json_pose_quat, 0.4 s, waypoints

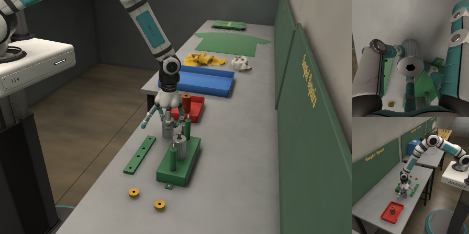R 494 324 66, -1 0 -100, 87 -49 0, 40, tips 0 -30 145, 99 -32 140, 16 23 146, -16 21 146, -96 -31 142. Base. Camera 909 -592 676, -33 80 -50, 92 40 3
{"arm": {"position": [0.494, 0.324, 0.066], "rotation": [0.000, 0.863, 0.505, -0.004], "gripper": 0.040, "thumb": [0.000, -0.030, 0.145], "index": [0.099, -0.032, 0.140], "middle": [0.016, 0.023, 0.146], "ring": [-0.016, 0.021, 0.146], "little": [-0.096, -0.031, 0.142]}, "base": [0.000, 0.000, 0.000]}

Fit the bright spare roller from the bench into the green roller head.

{"arm": {"position": [0.500, 0.318, 0.138], "rotation": [0.001, 0.827, 0.562, -0.003], "gripper": 0.026, "thumb": [0.000, -0.005, 0.132], "index": [0.095, -0.031, 0.142], "middle": [0.000, 0.002, 0.132], "ring": [0.000, 0.002, 0.133], "little": [-0.093, -0.030, 0.144]}}
